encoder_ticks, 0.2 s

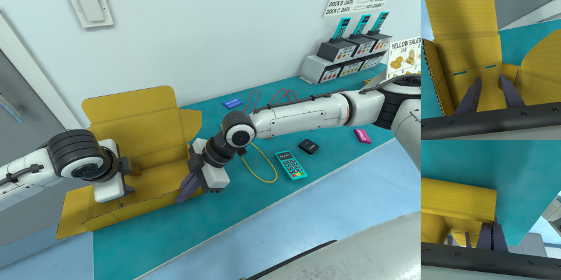R joints 82 46 -99 119 88 -46 -21, 381 -24 33, 3 57 -82, -100 0 -3, 3. L joints 67 34 -77 115 51 -93 -14, 478 110 35, 37 0 -93, 93 1 37, 45. Torso joints 316. Base. Head -20 46. Camera 145 -27 487, 65 -24 -72, -34 -94 0
2979,2569,916,3399,3044,1527,1811,3,2812,2432,1174,3352,2633,994,1893,45,316,0,0,2048,1820,2572

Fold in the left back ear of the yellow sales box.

2972,2570,913,3395,3048,1532,1799,0,2828,2447,1193,3385,2660,968,1898,45,316,0,0,2048,1820,2572
